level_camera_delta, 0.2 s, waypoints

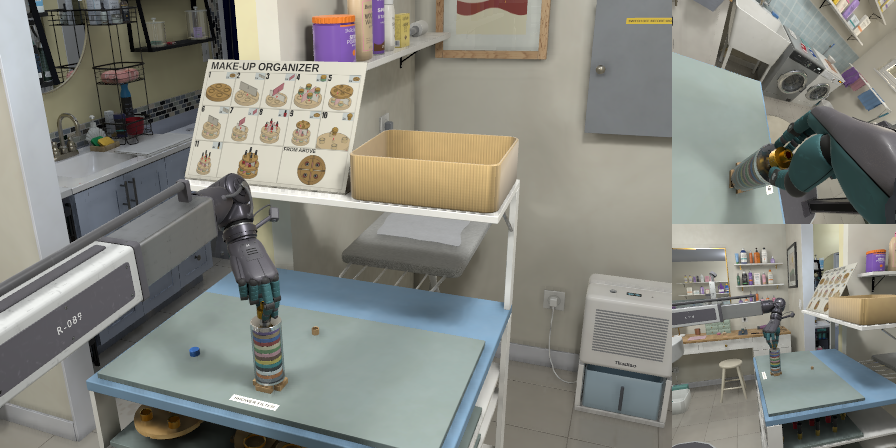R -154 596 1142, 0 100 0, 48 0 -88, 26, tips 14 25 122, 24 65 123, 6 66 123, -9 28 64, -18 31 56. Base. Camera 775, -1 35 94, 100 4 0

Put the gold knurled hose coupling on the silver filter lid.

R500500500500486500502t500498500i500502500m500502500r501500500l501500500 B500500500
